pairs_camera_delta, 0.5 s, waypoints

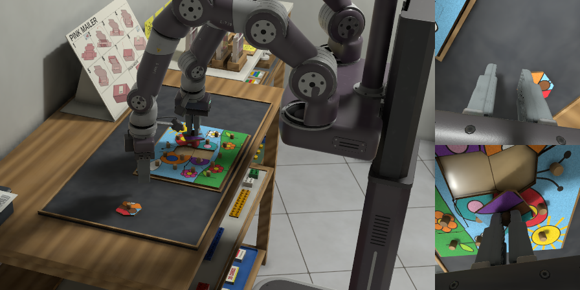R -70 -45 1986, -1 75 66, -98 -13 13, 10. L -189 75 1757, -4 86 51, 17 51 -84, 28. Base. Camera 1041, 4 -86 -51

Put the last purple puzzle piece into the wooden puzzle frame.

R: position x=+29 y=+40 z=-34 rotation rx=-1.8 ry=+25.9 rz=+14.8 grip=-10 | L: position x=-34 y=+33 z=-58 rotation rx=+1.3 ry=-25.2 rz=-14.7 | base forward=+0 left=+0 turn_left=+0.0
